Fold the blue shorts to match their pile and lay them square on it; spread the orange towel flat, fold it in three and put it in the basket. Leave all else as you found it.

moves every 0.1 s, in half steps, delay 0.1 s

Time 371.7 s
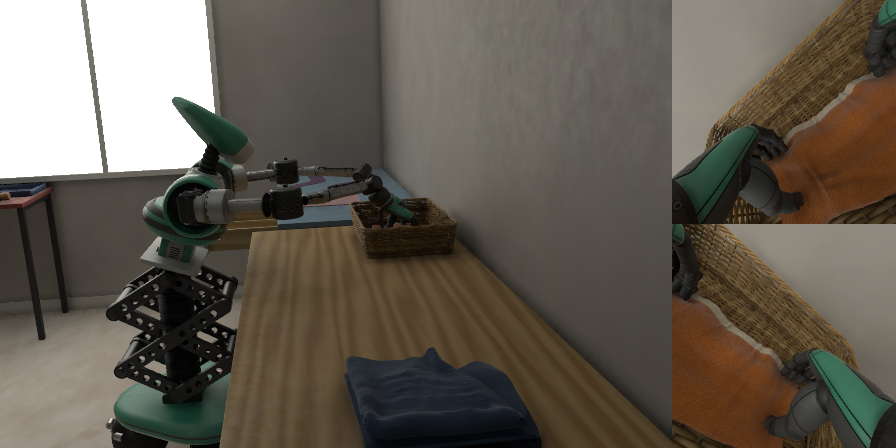C514 R552645766501600500599499511061t515509624i521585625m504585625r487585622l472587609e460598710 L548646820502600500400502498061t515491625i521415625m505415625r487415622l472413609e449598863

hold
R500502500 Lm499500501
Ri500500501 L500502500
hold
hold
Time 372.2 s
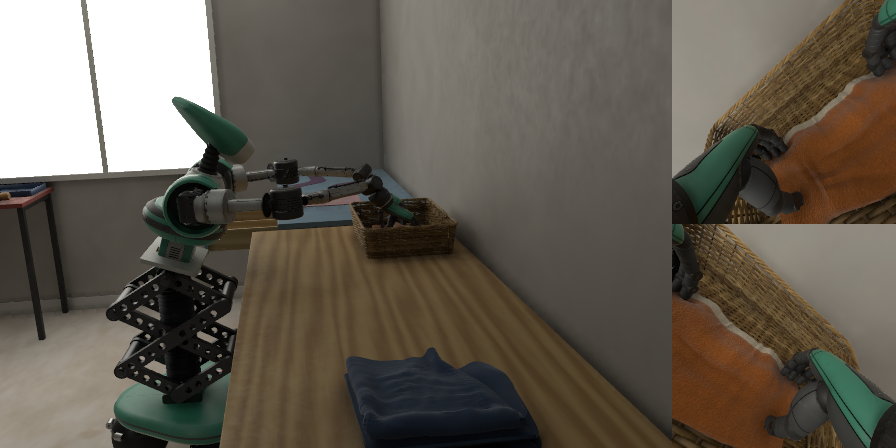C514 R552645766501600500599499511061t515509625i521585626m504585625r487585622l472587609e460598710 L548646820502600500400502498061t515491625i521415625m504415626r487415622l472413609e449599863

hold
Lm500500499
R499502501
L500502500
Li500500501
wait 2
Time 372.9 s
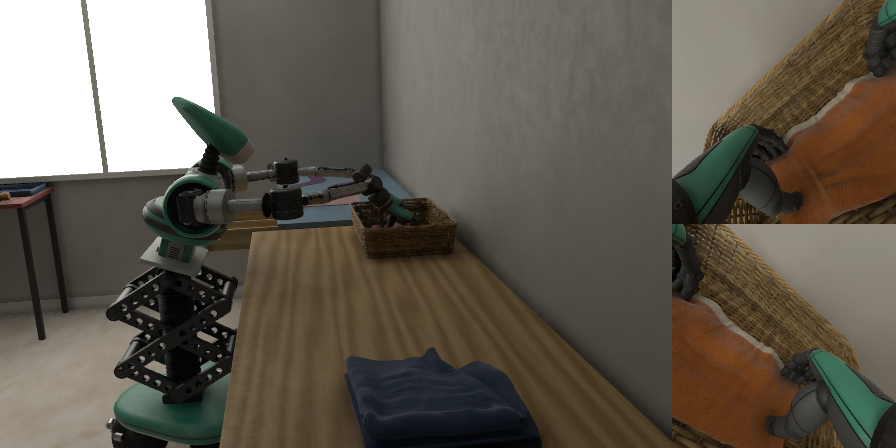C514 R551645767501600500599499511061t515509624i521585626m504585625r487585622l472587609e460598710 L548646820502600500400502498061t515491625i521415626m504415625r487415622l472413609e449599863

Li500498500r500502500l500501500
Ri501501500 Lt500494499i500501499m500502500r500505500l500505500
R500496500 L500496500t500488499i500504499m500503500
R500492500 L500492500t501484499i500507500m500505500r500504500
R500486500 L499486499t500490499i500507500m500506500r500505500l500504500
R500482500t500497500i500503500m500503500r500503500l500503499 L497484500t500509501i500498500m500499501r500497500l500496500
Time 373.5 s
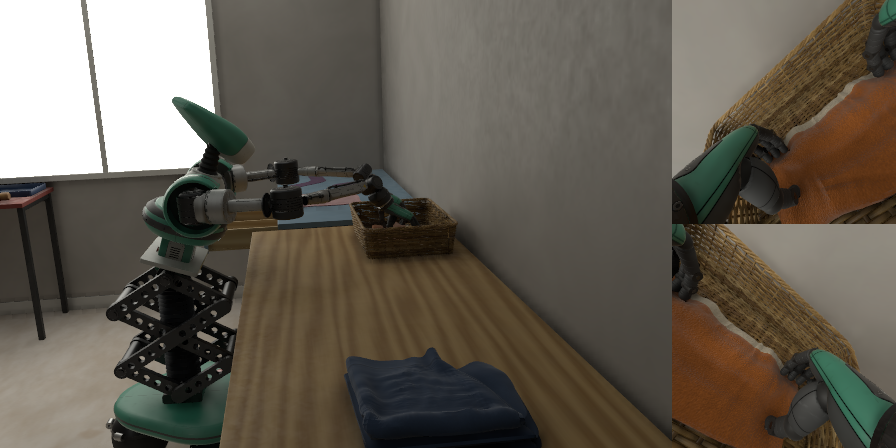C514 R552645766501600500599499511061t515509624i522585626m504585625r487585622l472587609e460598710 L548646820501600500400501498047t515480624i521419625m504418625r487420622l472418609e449599862

R500478500500500497500t500491500i499509500m500508500r500509500l500508498 L499480499500500497500t499519501i500490500m500491500r500489500l501493500
R500476500501500496500t500486500i499512500m500513500r500513500l500511496 L500478500500500494500t500522501i500484500m500485500r500484500l500488499
R501476499501500493500t500485499i500513500m500515500r500515500l500511495 L503474500500500492500t500519500i500484500m500483500r500485499l500488497
R504476499501500490500m500510500 L504474501501500490500t500515499i500487500m500486500r500488499l500489496
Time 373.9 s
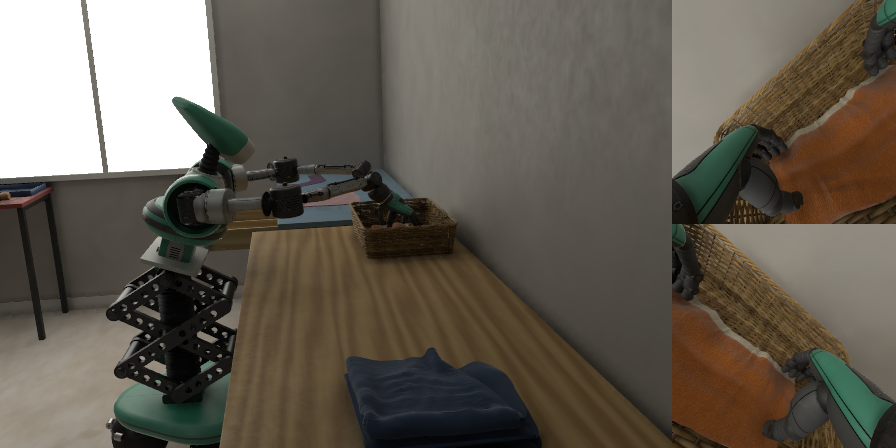C514 R552640766503600500599497511084t515497625i521597626m504596625r487597622l472597606e460596709 L548641820504600500400504498074t515497625i521408626m504408625r487408622l473408608e448597864

R507482501501500487500i500504500 L507480501501500490500t500509499r500491500l500492496
R510488501503500489500 L511488500500500489500i500496499
R516496501501500490500 L516496501500500489500
R521498501501500490500 L520500503500500489500i500499500
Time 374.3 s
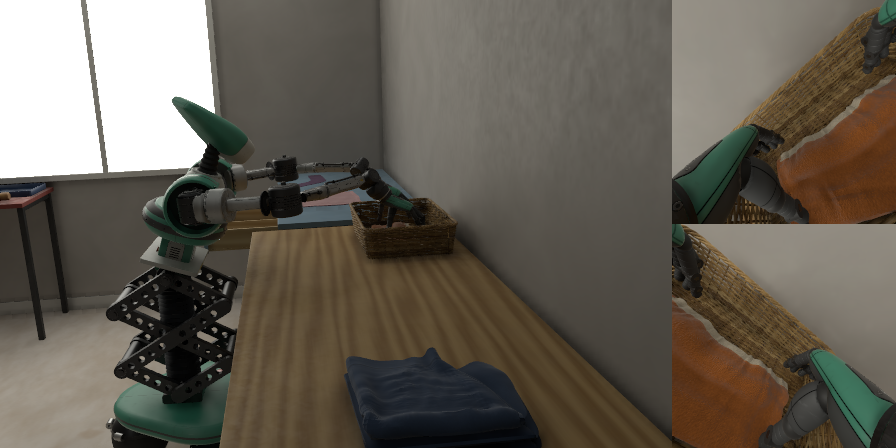C514 R553637767510599501599489510096t515490624i521602625m504603625r487604622l473599605e459596708 L550638820511599500401511498096t515509624i521398625m504397625r487397622l473400605e448596864

R524500504501500490500 L524502501500500492500
R525502503501500490500 L525502500500500492500
R523502503500500489500 L523502500501500490500
R520502503500500489500 L521502501500500489500
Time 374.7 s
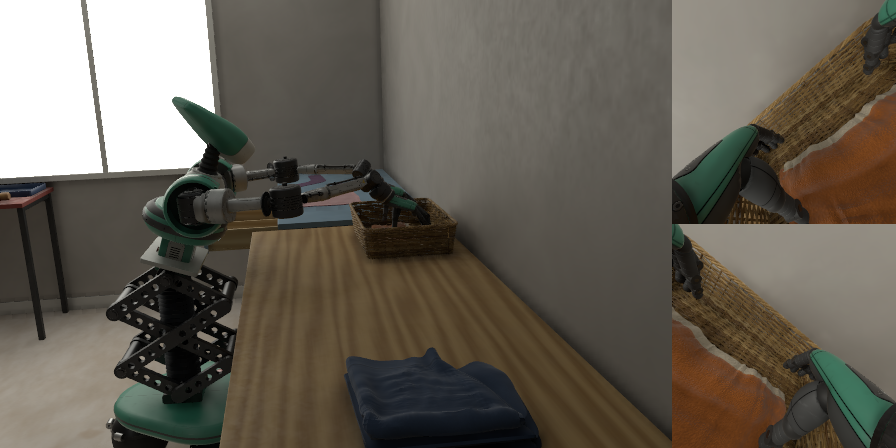C514 R559637767517599502598483510096t515490624i521601626m504603625r487604622l473599605e460597710 L555638820517599500401517499096t515509624i521397625m504397625r487397622l473400605e449598863

R514502503501500490500 L514504503499500490500
R507506501501500493500 L507506501499500493500
R503514500 L503512500
R501520499 L501518499501500499500e497500500
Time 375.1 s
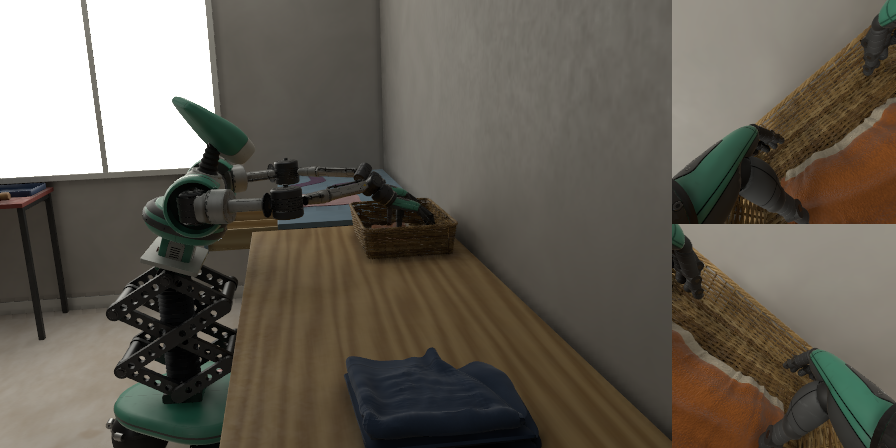C514 R562638768524597503597476510096t515490624i521601626m504603625r487604622l473599605e460598711 L558639821524597500403524499096t515509624i521397625m504397625r487397622l473400605e449599862

R500522500 L500520500
R500518500 L500516500
R499514501 L497514500
R499510499 L500510500
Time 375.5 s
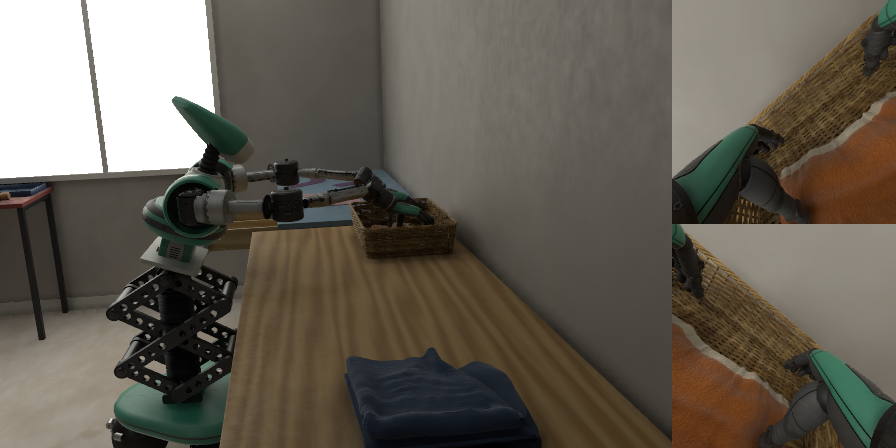C514 R562643768524597503597476510096t515490624i521601626m504603625r487604622l473599605e460600711 L559643821524597501403524499096t515509624i521397625m504397625r487397622l473400605e449600862

Re500494497 L500506500
hold
R500500500
hold
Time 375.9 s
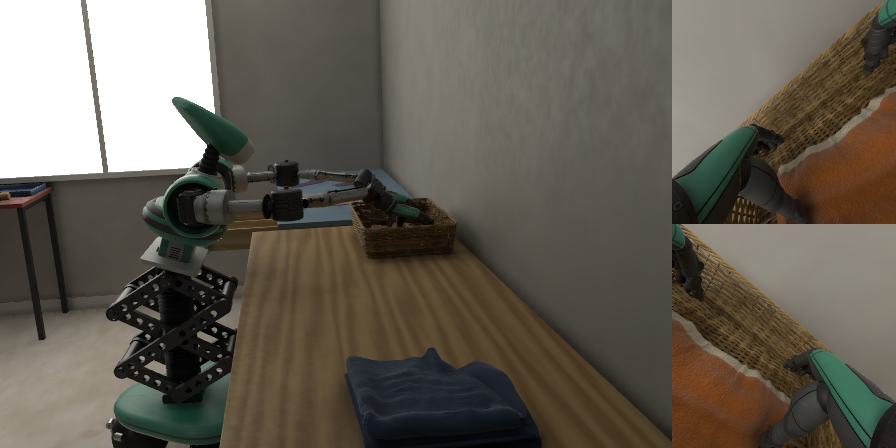C514 R562644768524597503597476510096t515491624i521601626m504603625r487604622l473599605e460599711 L559644821524597501403524499096t515509624i521397625m504397625r487397622l473400605e449601862

hold
R497500500 L497500500
R494500500t499500500 L493500499
R490500499 L489500500
R487500499 L486498500t500501500
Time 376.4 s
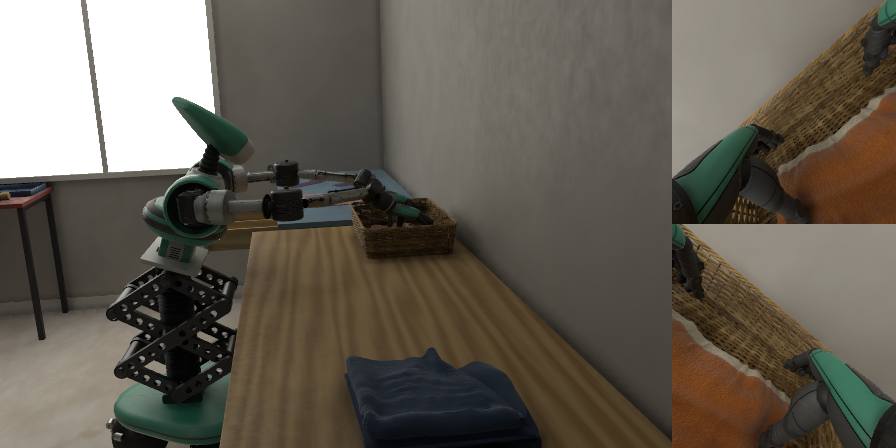C514 R561644768524597503597476510096t515491624i521601626m504603625r487604622l473599605e460599710 L558644820524597500403524499096t515509624i521397625m504397625r487397622l473400605e448601863

R484500499t500499499 L486500500
R483498500 L484500499
R482498499 L483500500
R483500500 L482498499
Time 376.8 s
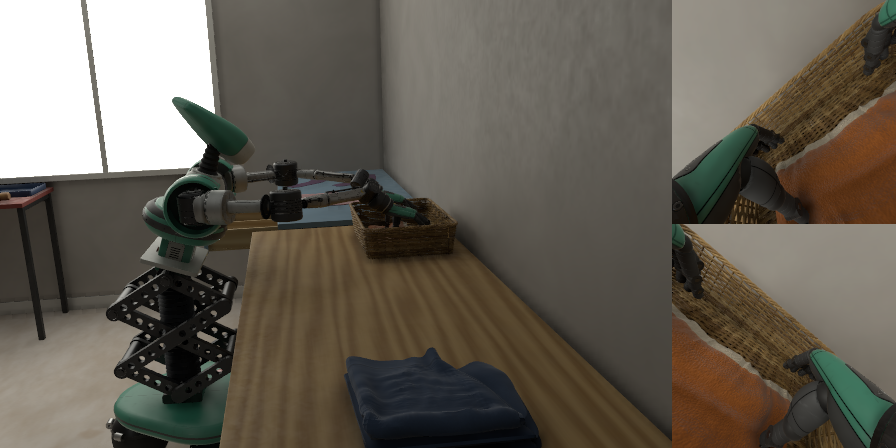C514 R559643767524597503597476510095t515492624i521601626m504603625r487604622l473599605e459599707 L555644820524597501403524499096t515509624i521397625m504397625r487397622l473400605e447601865

R483500497t500501500 L482498499
R483500497t500503501 L483500500t500502500
R483498500 L483500500
R483498500t500501500 L483500497
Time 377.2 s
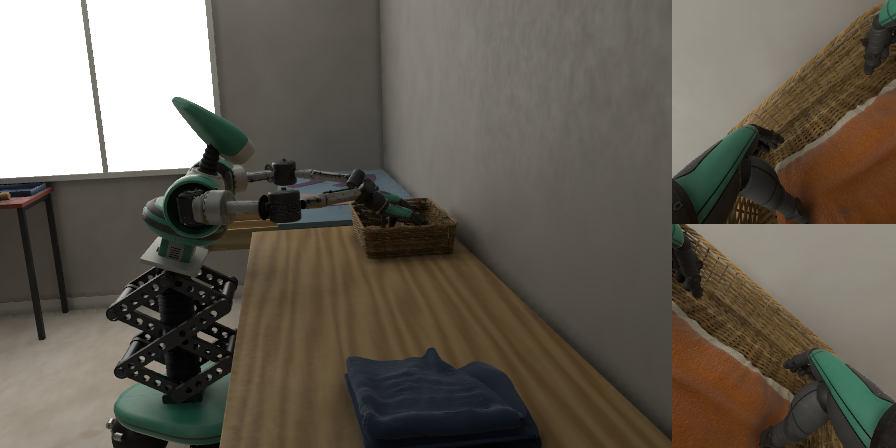C514 R555643767524597503597476510093t515494624i521601626m504603625r487604622l473599605e459599704 L552644820524597501403524499096t515509624i521397625m504397625r487397622l473400605e446600869

R483500500 L484500499
R484500499t501499500 L486500500
R489500500 L487500499t499501500
R493498499 L492500500
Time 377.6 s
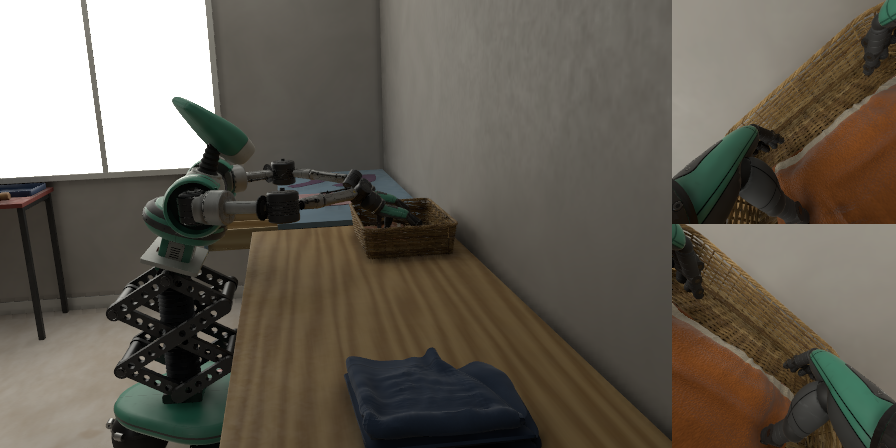C514 R552643767524597503597476510091t515496624i521601626m504603625r487604622l473600605e458599701 L548644820524597500403524499096t515510624i521397625m504397625r487397622l473400604e445600871

Ll499498499
hold
hold
R497500500 L497498500
R494500500
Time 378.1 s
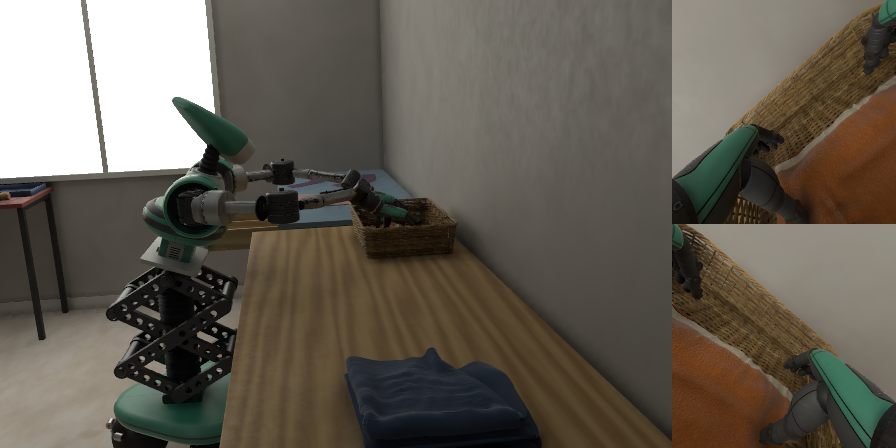C514 R551643767524597503597476510092t516495624i521601626m504603625r487604622l473600605e458599700 L547644820524597500403524499096t515510624i521397625m504397625r487397622l472399604e444600872

R493500499t499499499 L494500500
R490500499 L494500500
R489500497 L492500500
R489500497 L492500500e496492504
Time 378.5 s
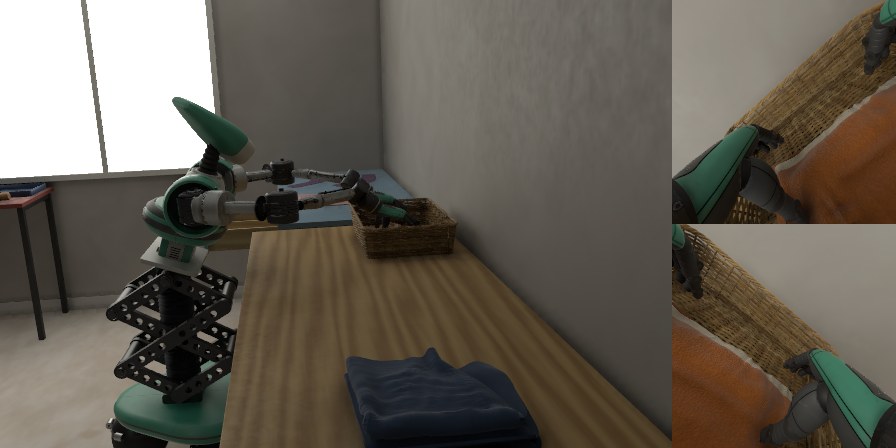C514 R550643767524597503597476510091t516496624i521601626m504603625r487604622l473600605e457599699 L547644820524597500403524499096t515510624i521397625m504397625r487397622l472399604e444600872

R490500499 L493500499
R490500499 L494498500t500500499
R493502499
R496500499 L496500501
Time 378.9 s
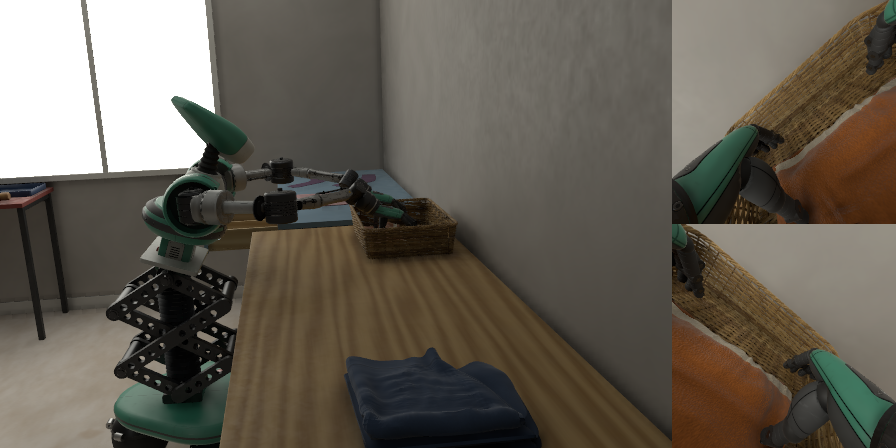C514 R547644766524597503597476510092t516495624i521601626m504603625r487604622l473600604e456598698 L545644820524597500403524499096t515509624i521397625m504397625r487397622l472399604e443599873

hold
Lt501500500
Rt500499500 Lt501499500
Lt501498501
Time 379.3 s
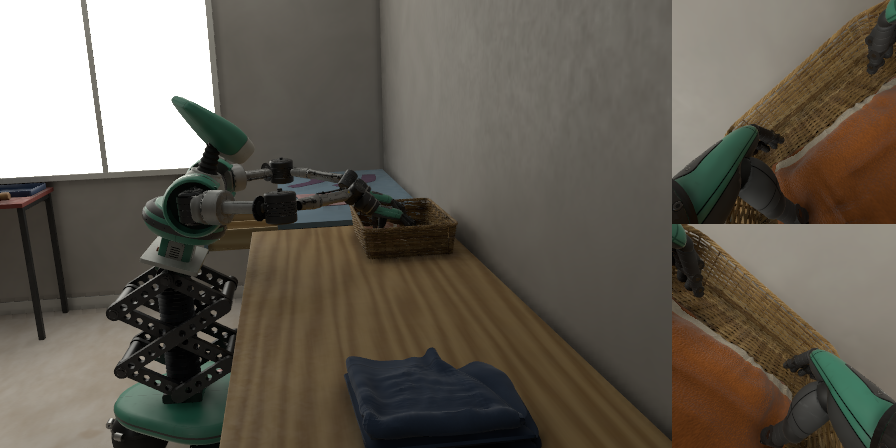C514 R547644766524597503597476510092t516496624i521601626m504603625r487604622l473601604e456598697 L545644820524597500403524499096t515508623i521397625m504397625r487397622l472399604e443599873

Lt501497501
hold
hold
Lt500499500
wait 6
Lt499499500
Rt500507502i500500499m500497500r500498499l500497502 Lt499492502i500503500m500503500r500503500l500503502
R499496499t499512501i500494500m500491500r500493499l500492504 L500496500t499488501i500509500m500509500r500508500l500507504
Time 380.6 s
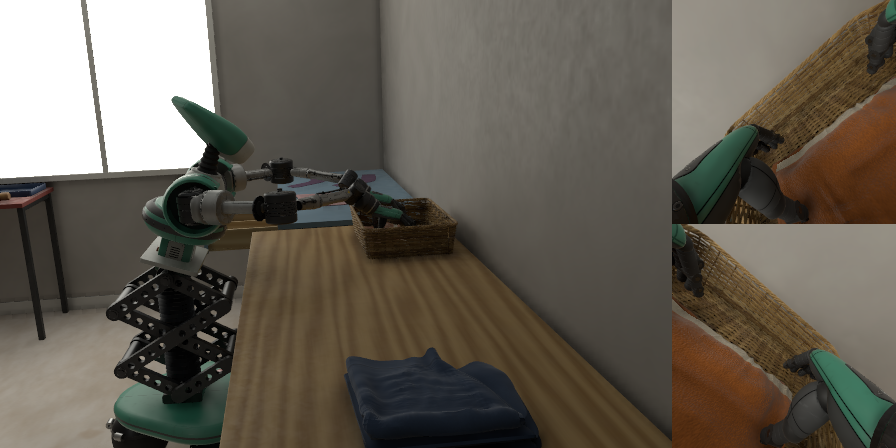C514 R547644766524597503597476510091t516496624i521601626m504603625r487604622l473601604e456598697 L545644820524597500403524499093t516505624i521397625m504397625r487397622l472399604e443599873

R500492500499500504500t499512500i500492499m500488500r500489500l500490504 L500492500500498503500t500487500i500512500m500512500r500511500l500510504
R500488500499500507500i500493499m500488500r500488500l500491503 L503488500500498508500i500511500m500512500r500511500l500510504
R501486501499500510500t500501499i500492499m500495500r500489500l500497501 L501486499500500511500t500499500i500503500m500502500l500503501
R500488500499500513500t500500499i500495500m500495500r500495500l500498501 L500488500500500514500t500485499i500510500m500506500r500509500l500504500
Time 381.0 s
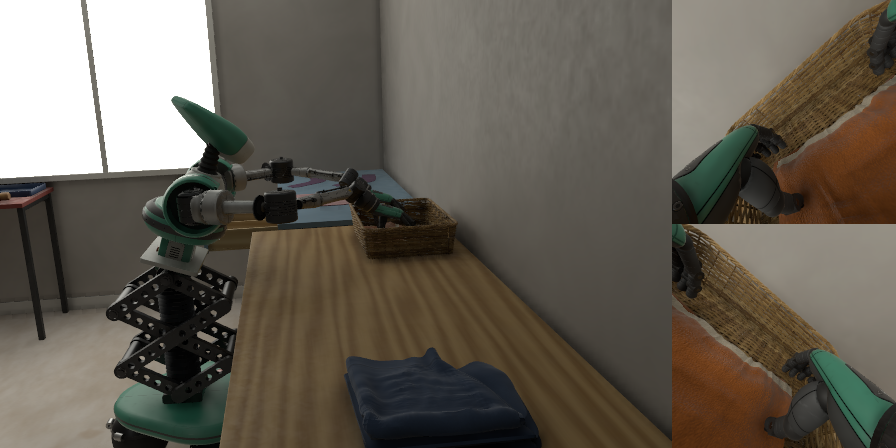C514 R547642766520598502597480510067t515508624i521591625m504589625r487590622l473589609e457597699 L545643820520598501402520498066t515492624i521411625m504411625r487410622l473412610e444598872

R499490499499500516500t501500500i500495500m500496500r500497500 L497492500500500514500t500499500i500504500m500504500r500503500l500500499
R496492496499502516500t500505500i500499500m500499500r500496500l500496500 L497494503499498516500t500490499i500505500r500504500l499501499
R496494496499500516500t500500501i500499500m500499500r500499500l500499500 L494494503500498517500t500507500i500498500r500499500l499496499
R493494496499500518500t500499500i500499500 L493494504500498517500
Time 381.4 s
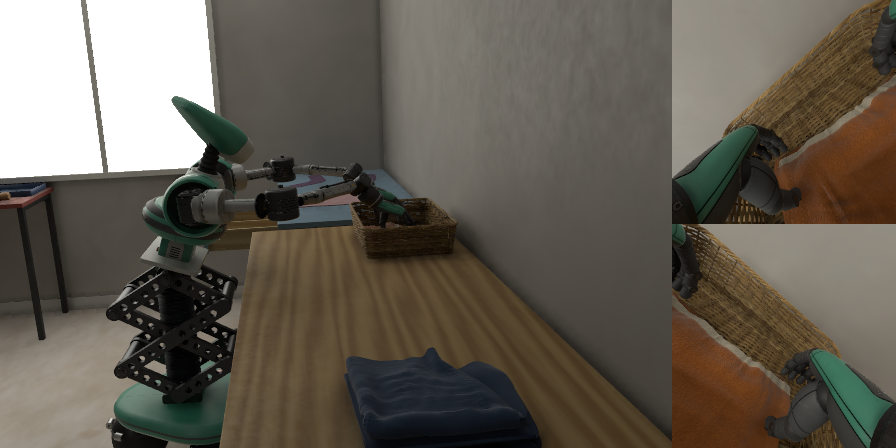C514 R546640766510600501599490510061t515510624i521586625m504586625r487585621l473586610e458596702 L544642820509600500400509497054t515484624i521417626m504415625r487415622l473417611e445597869

R494496494499500518500 L494494503500500517500
R497498497499500516500e506490520 L497498503499500516500l500500499
R499502499499500516500 L499500501499500516500l500499499
R500506500497500517500 L500508500500498517500l499497499
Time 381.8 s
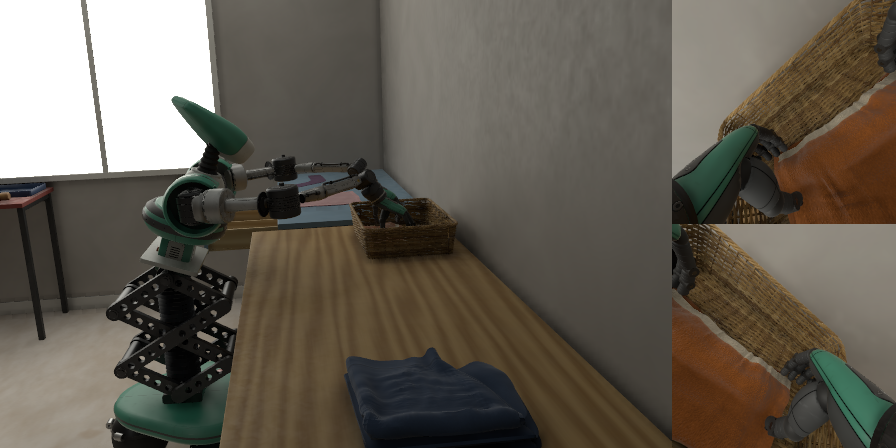C514 R545640765499600500599501510062t515508624i521585625m504586625r487586622l472588609e458595704 L543641821499600500400499497062t515491624i521415626m504415625r487414622l473415610e447596866

R500512500499500516500 L501512499500500517500
R500516500499500513500 L500516500500500511500
R500516500 L500514500499500507500l500501500
R499512501500500503500 L500512500l500501500
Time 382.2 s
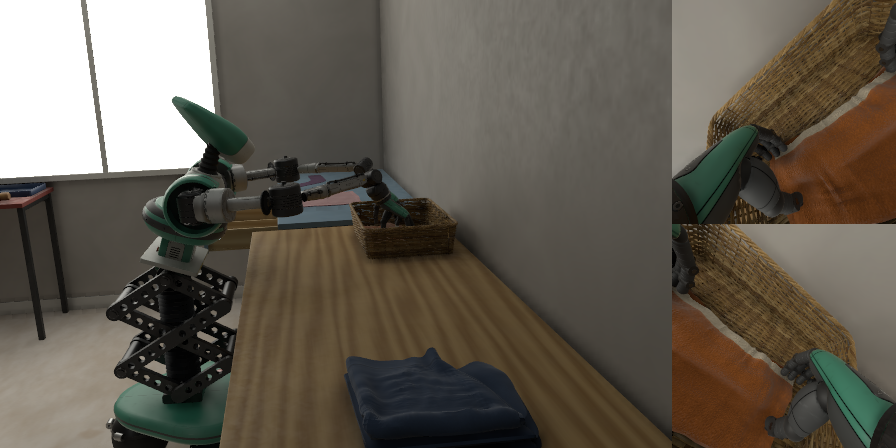C514 R545643765487599499599513510062t515508624i521585625m504586625r487586622l472588609e460596710 L543644821488599500401488496062t515491624i521415626m504415625r487414622l473415610e449597861

R500512500 L500512500l499496499
R500510500 L500510500
R500508500 L499508501l499494498
Ll500500499
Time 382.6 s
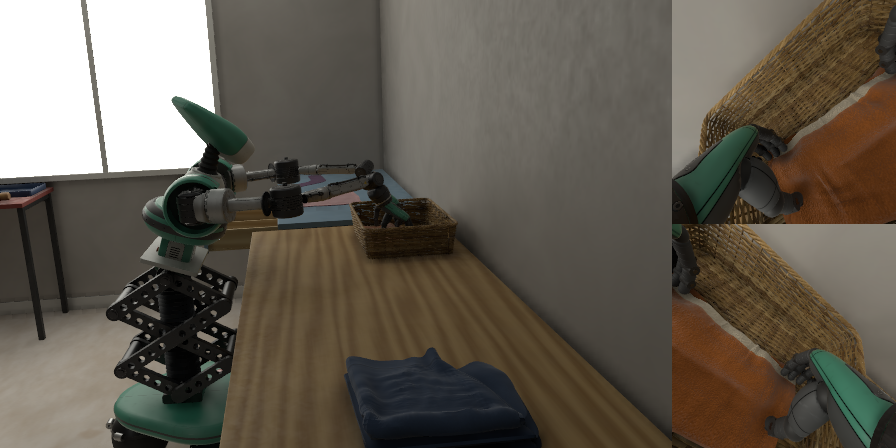C514 R545645765487599499599513510062t515508624i521585625m504586625r487586622l472588609e460597710 L543646821487599499401487496062t515491624i521415626m504415625r487414622l473415610e449598860

hold
Ri500501500 L500502500l499496499
L500502500501500501500
Rm499500500
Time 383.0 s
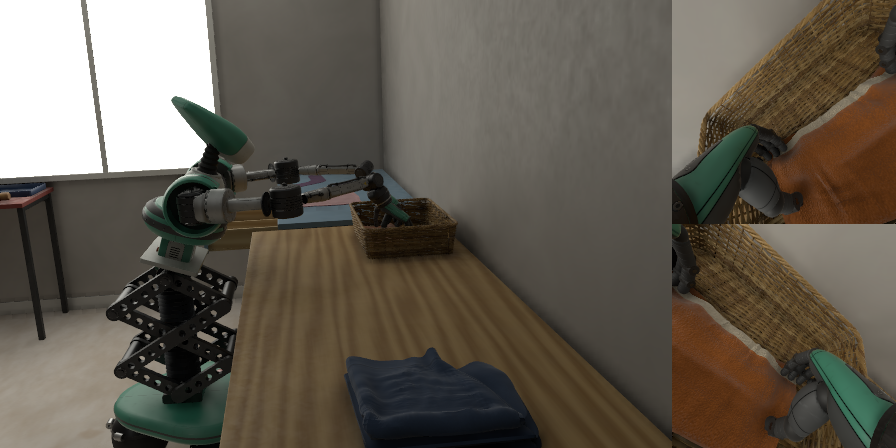C514 R545645765487599499599513510062t515508624i521585625m504586625r487586622l472588609e460597710 L543646821487599499401487496062t515491624i521414625m504415625r487414622l474416611e449598861

Ll500500499
Ll500500499
R503500497 L501500501l499497499
R506500497i501501500 L504500501i501501500m501500500
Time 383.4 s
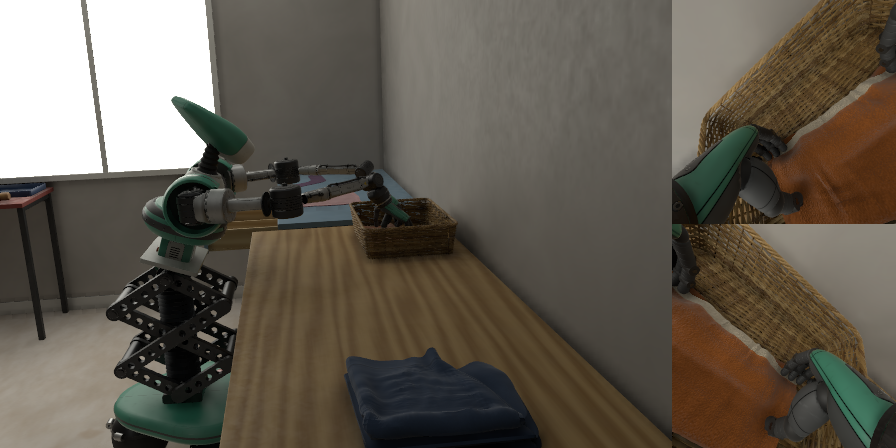C514 R545645765487599499599513510062t515508624i521585625m504585625r487586622l472588609e460597710 L543646821487599500401487496062t515491624i521414625m504415625r487414622l474417611e449598860

R508502497 L509500503
R511502497i501502500 L510502504m500499500
R514500497i500502500 L511500506l500501500
R516500498 L513500504l500501500
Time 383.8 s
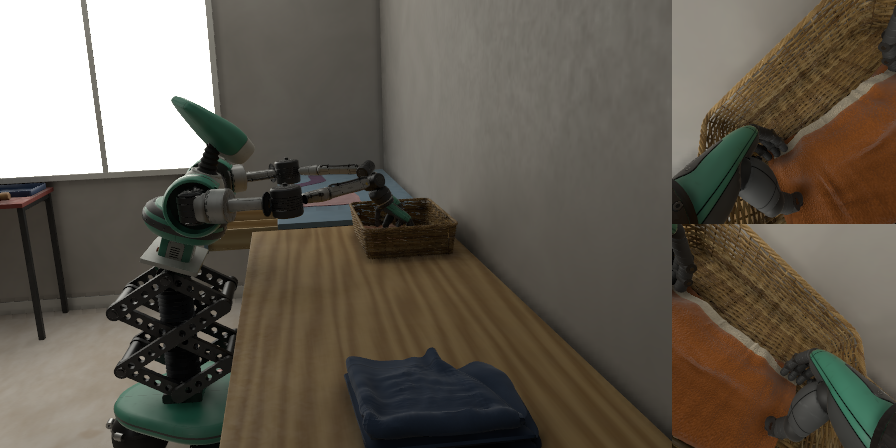C514 R547645764487599499599513510062t515508624i521585625m504585625r487586622l472588609e460597712 L544646822487599500401487496061t515491624i522416625m505416625r487414622l473415610e450598859

R516502498 L514500503i499499500m500498500l499496499
R516502498m501500500 L516502501
R514500500 L516500501
R514500500 L514500503i500499500l500500499
